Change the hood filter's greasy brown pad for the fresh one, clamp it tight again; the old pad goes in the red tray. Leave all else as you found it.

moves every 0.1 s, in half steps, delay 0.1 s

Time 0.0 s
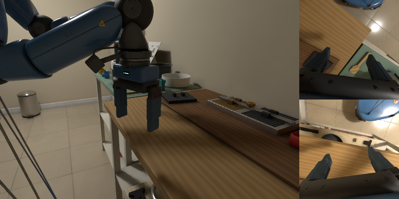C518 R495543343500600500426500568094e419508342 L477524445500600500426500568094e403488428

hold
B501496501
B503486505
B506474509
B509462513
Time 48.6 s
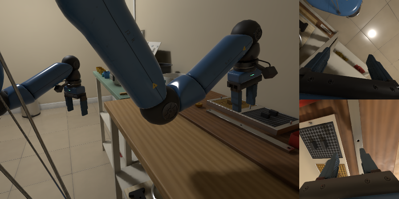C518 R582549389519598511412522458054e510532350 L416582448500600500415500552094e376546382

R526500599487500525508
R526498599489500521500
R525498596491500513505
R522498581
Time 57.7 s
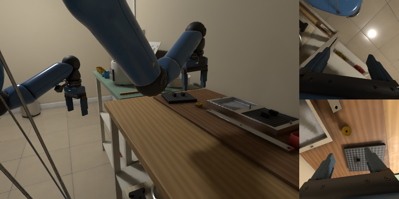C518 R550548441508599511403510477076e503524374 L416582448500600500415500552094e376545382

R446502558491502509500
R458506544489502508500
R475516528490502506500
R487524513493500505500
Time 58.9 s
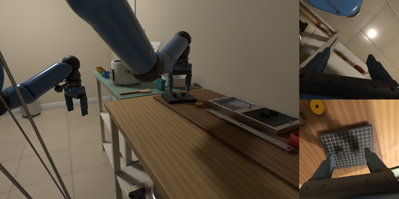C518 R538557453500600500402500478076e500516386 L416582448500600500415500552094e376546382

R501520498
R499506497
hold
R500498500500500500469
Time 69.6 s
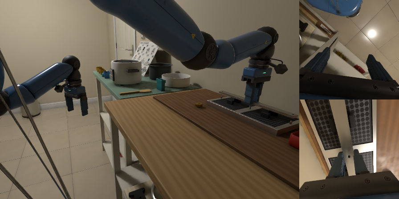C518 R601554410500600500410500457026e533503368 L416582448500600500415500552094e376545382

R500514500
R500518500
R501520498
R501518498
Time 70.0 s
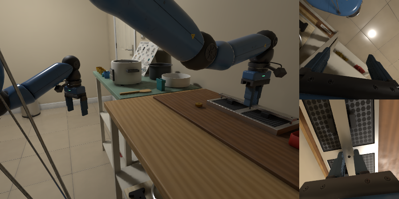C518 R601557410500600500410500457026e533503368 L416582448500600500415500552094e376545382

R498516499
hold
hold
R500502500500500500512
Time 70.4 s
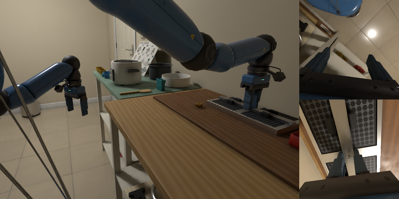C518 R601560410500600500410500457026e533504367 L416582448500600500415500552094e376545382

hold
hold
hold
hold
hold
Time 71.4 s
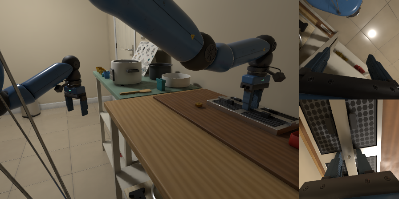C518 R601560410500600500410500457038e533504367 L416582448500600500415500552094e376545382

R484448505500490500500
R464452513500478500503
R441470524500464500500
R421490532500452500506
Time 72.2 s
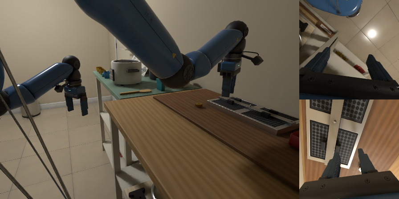C518 R578549419505600504442506418046e518518369 L416582448500600500415500552094e376546382

R417506536505446489500
R434514529501458494500
R458526517495474502500
R477532506491486509503
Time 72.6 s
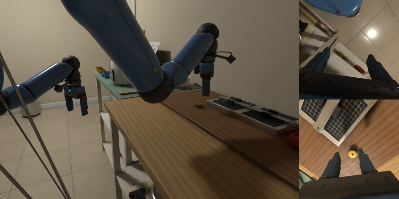C518 R560550427511599511480513403046e505528367 L416582448500600500415500552094e376545382

R490522502
hold
hold
R501498498500500500503
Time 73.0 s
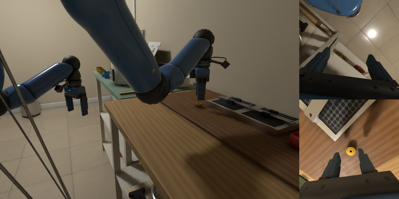C518 R556555428506599508486509401046e504528368 L416582448500600500415500552094e376545382

R501498498500500500503
R500500500500500500503
hold
R500500500
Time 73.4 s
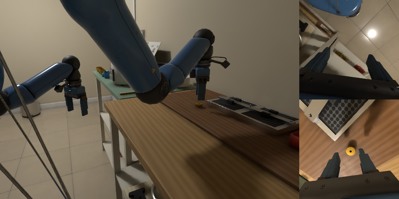C518 R556555428506599508486509401049e504528368 L416582448500600500415500552094e376545382

hold
hold
R498518499496500504500
R499538497492500507500
R499544497489500508500
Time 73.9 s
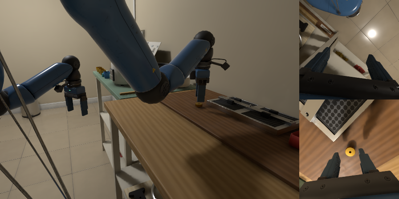C518 R556558428504600506486506401049e504527368 L416582448500600500415500552094e376545382

R497538496489500508500
R496522498
R498508499
hold
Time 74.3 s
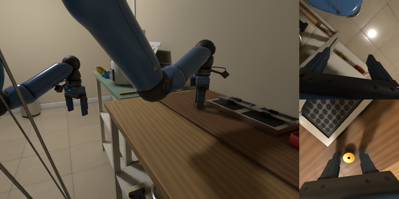C518 R556565427500600500486500401049e505526369 L416582448500600500415500552094e376545382

R498498499500500500469
hold
R500500500
hold
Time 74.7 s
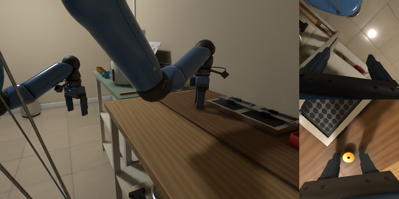C518 R556565427500600500486500401045e505526369 L416582448500600500415500552094e376545382

hold
hold
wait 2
R500482500
R502462501504500497500
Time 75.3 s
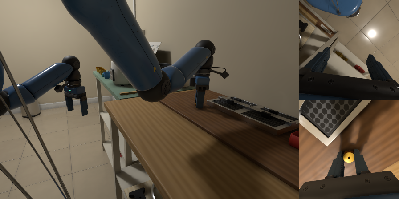C518 R556565427500600500486500401029e505527369 L416582448500600500415500552094e376545382

R513440500513498488500
R527428496521494481500
R552444482512488486500
R575470471497482496500
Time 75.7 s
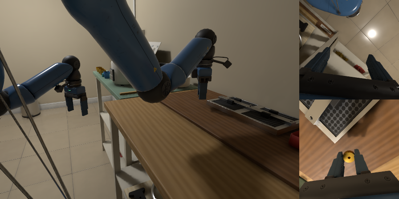C518 R559553427508599509489510401029e505527368 L416582448500600500415500552094e376545382

R587488466488478505500
R589498462487478509500
R589500462488478510500
R586498463491476509500
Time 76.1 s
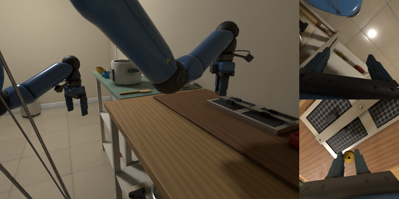C518 R577549420504600504504504400029e517519369 L416582448500600500415500552094e376545382

R580498466496478504500
R571498471498482499500
R556502479499486497500
R539508486500490500500
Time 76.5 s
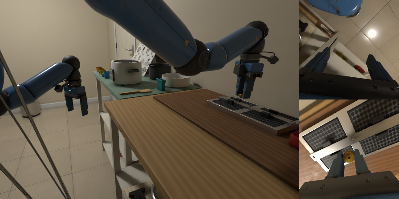C518 R595549412500600500520500402029e530507369 L416582448500600500415500552094e376545382

R522516493500494500500
R511520496
R504514497
hold
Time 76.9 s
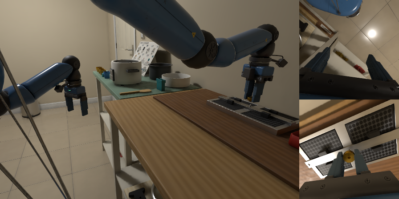C518 R601553410500600500525500403029e534502368 L416582448500600500415500552094e376545382

hold
hold
R497506501
R498514499
R498516499
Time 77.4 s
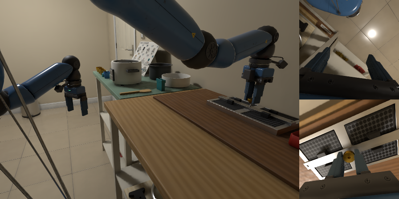C518 R601554410500600500525500403029e533503368 L416582448500600500415500552094e376545382

R500514500
R500508500
hold
hold
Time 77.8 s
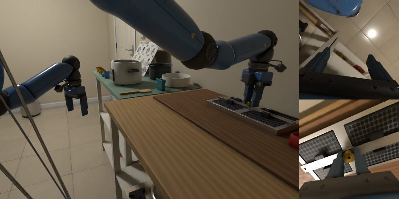C518 R601556410500600500525500403029e533503368 L416582448500600500415500552094e376545382

hold
hold
R501502498
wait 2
R501502498500530500500
R501502498500562500500
R501502498500586500500
R501502498500602500500
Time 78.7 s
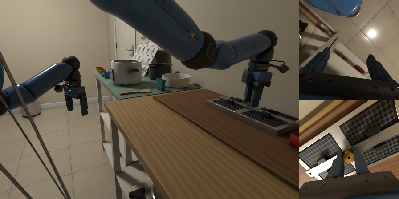C518 R601556410500600500502500400029e533503368 L416582448500600500415500552094e376545382

R501502498500608500500
R501502498500608500500
R501502498500608500500
R501502498500608500500
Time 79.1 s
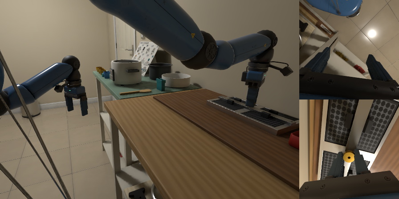C518 R601557410500600500430500429029e533503368 L416582448500600500415500552094e376545382

R501502498500610500500
R501502498500610500500
R501502498500608500500
R501502498500608500500
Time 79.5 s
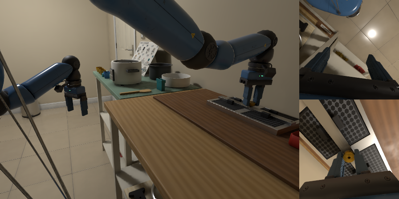C518 R601557410500600500400500504029e533503368 L416582448500600500415500552094e376545382

R501502498500608500500
R501502498500608500500
R501502498500608500500
R501502498500610500500
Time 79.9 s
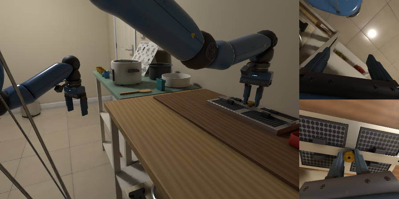C518 R601557410500600500435500576029e533503368 L416582448500600500415500552094e376545382

R501502498500610500500
R501502498500608500500
R501502498500608500500
R501502498500608500500
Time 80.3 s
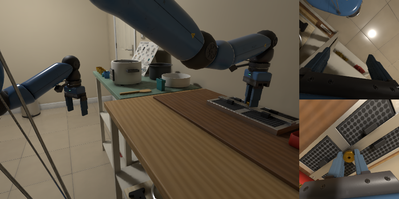C518 R601557410500600500513500599029e533503368 L416582448500600500415500552094e376545382

R501502498500608500500
R501502498500608500500
R501502498500608500500
R501502498500606500500
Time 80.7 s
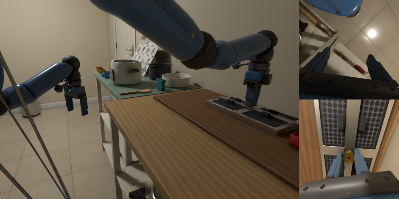C518 R601557410500600500582500557029e533503368 L416582448500600500415500552094e376545382

R501502498500594500500
R501502498500574500510
R501502498500542500509
hold
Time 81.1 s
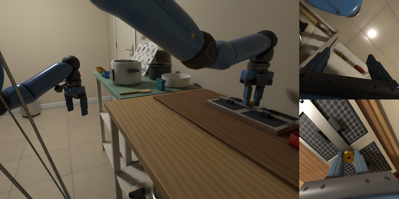C518 R601557410500600500600500491029e533503368 L416582448500600500415500552094e376545382

hold
hold
hold
R499500502500494500500
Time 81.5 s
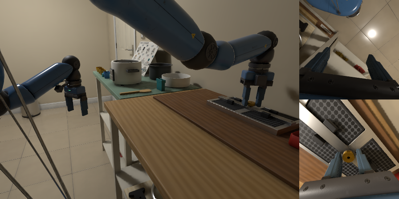C518 R601557409500600500599500485038e533503367 L416582448500600500415500552094e376546382

R499498502500470500500
R500498500500440500500
R500498500500416500500
R500500500500400500500
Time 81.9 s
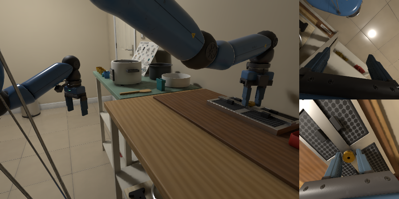C518 R601557410500600500600500508038e534503368 L416582448500600500415500552094e376545382

R500500500500394500500
R498498499500392500500
R498498499500392500500
R500500500500392500500
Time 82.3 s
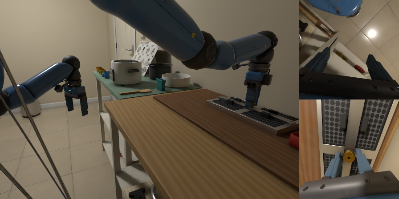C518 R601557410500600500564500577038e533503368 L416582448500600500415500552094e376545382

R500500500500392500500
R500498500500392500500
R500500500500392500500
R500500500500392500500
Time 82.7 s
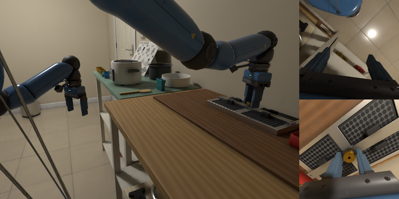C518 R601557410500600500486500599038e533503368 L416582448500600500415500552094e376545382

R498498499500392500500
R498498499500392500500
R500500500500392500500
R500500500500392500500
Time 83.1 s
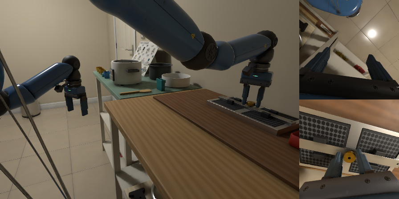C518 R601557410500600500417500556038e533503367 L416582448500600500415500552094e376545382

R500498500500390500500
R500498500500392500500
R500498500501392498500
R500500500501392498500
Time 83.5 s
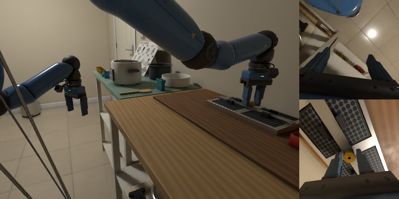C518 R601557410499600500403500477038e534503368 L416582448500600500415500552094e376545382

R500500500500392500500
R500498500498392499500
R498498499498392499500
R498500499500394500500
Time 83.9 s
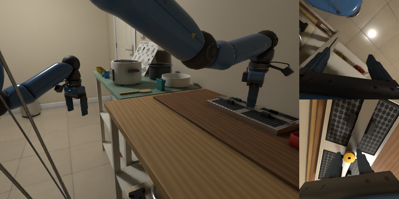C518 R601557410500600500452500412038e533503368 L416582448500600500415500552094e376545382

R500500500500408500500
R501500498500428500480
R500498500500458500500
hold
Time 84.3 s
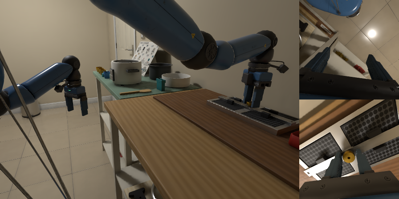C518 R601557410500600500520500402038e533503368 L416582448500600500415500552094e376545382

hold
R500500500
hold
hold
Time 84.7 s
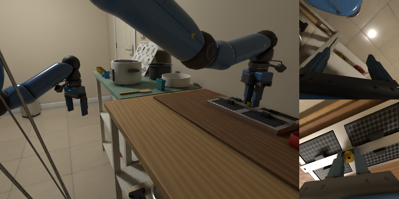C518 R601557410500600500525500403028e533503368 L416582448500600500415500552094e376545382

hold
R501500498500530500500
R501500498500562500500
R501500498500586500500
R500500500500600500500
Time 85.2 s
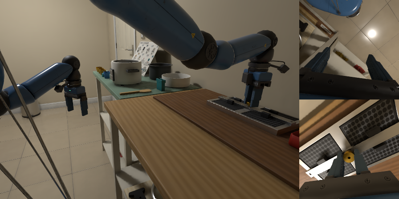C518 R601557410500600500502500400028e533503368 L416582448500600500415500552094e376545382

R500500500500608500500
R500500500500608500500
R501500498500608500500
R501500498500608500500
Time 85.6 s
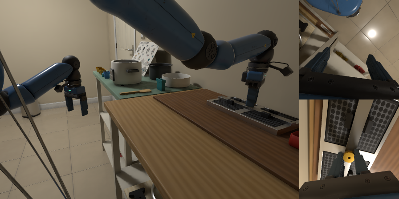C518 R601557410500600500430500429028e533503368 L416582448500600500415500552094e376545382

R501500498500608500500
R500500500500608500500
R500500500500610500500
R500500500500608500500
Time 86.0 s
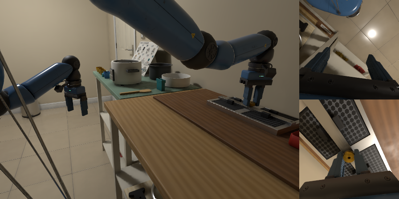C518 R601557410500600500400500504028e533503368 L416582448500600500415500552094e376545382

R501500498500608500500
R501500498500608500500
R501500498500608500500
R501500498500608500500
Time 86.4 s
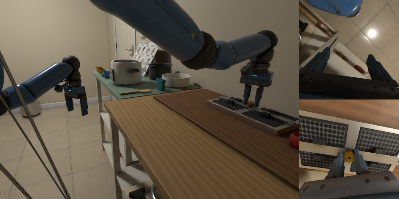C518 R601557410500600500435500576028e533503368 L416582448500600500415500552094e376545382

R501500498500608500500
R501500498500610500500
R501500498500610500500
R501500498500608500500
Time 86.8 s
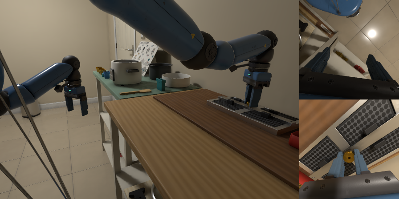C518 R601557410500600500513500599028e533503368 L416582448500600500415500552094e376545382

R501500498500608500500
R501500498500608500500
R501500498500608500500
R501500498500606500500
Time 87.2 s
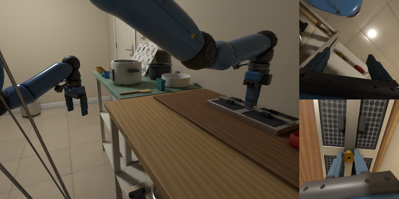C518 R601557410500600500576500565028e533503368 L416582448500600500415500552094e376545382

R501500498500592500500
R501500498500574500510
R501500498500542500509
R501500498500514500500
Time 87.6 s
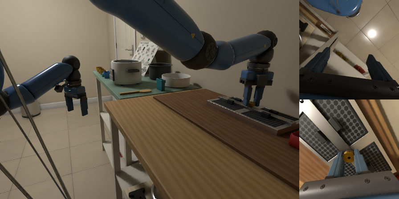C518 R601557410500600500600500491028e533503368 L416582448500600500415500552094e376545382

hold
hold
hold
R500500500500494500500
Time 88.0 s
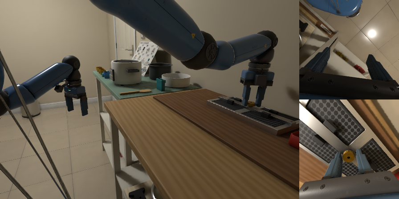C518 R601557410500600500599500484037e533503367 L416582448500600500415500552094e376545382

R497498501500468500500
R497498501500440500500
R500500500500416500500
R500500500500400500500
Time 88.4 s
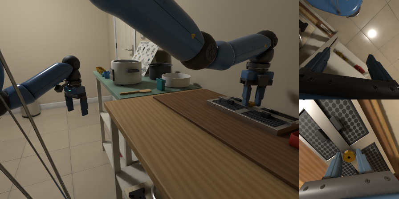C518 R601557410500600500600500508037e533503367 L416582448500600500415500552094e376545382

R500500500500392500500
R500500500500392500500
R500498500500392500500
R500498500500392500500
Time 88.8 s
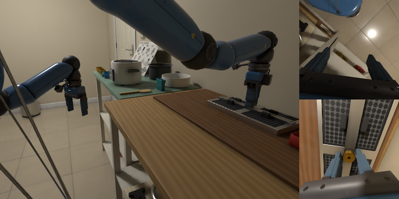C518 R601557410500600500564500577037e533503368 L416582448500600500415500552094e376545382

R500500500500392500500
R498500499500392500500
R498498499500392500500
R500500500500392500500
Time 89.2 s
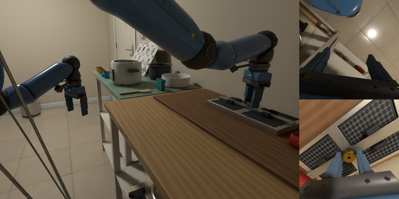C518 R601557410500600500486500599037e533503368 L416582448500600500415500552094e376545382

R500500500500392500500
R500498500500392500500
R500498500500392500500
R500500500500392500500
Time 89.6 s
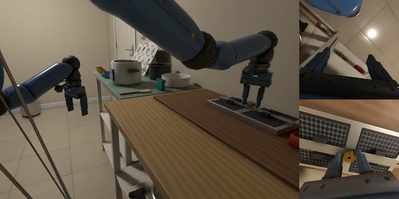C518 R601557410500600500417500556037e533503368 L416582448500600500415500552094e376545382

R498500499501392498500
R500500500501390498500
R501500498500392500500
R500498500498392499500
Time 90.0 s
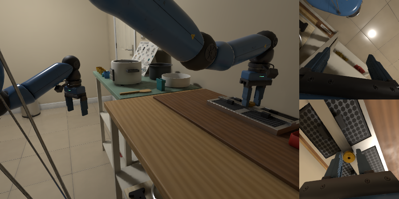C518 R601557410500600500403500476037e533504367 L416582448500600500415500552094e376546382

R498500499498392499500
R498500499500392500500
R500498500500392500500
R500498500500394500500
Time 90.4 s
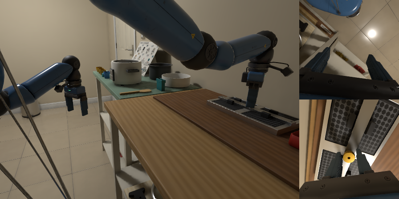C518 R601557410500600500452500412037e533503368 L416582448500600500415500552094e376545382

R500500500500408500500
R500500500500428500481
R500500500500458500500
hold
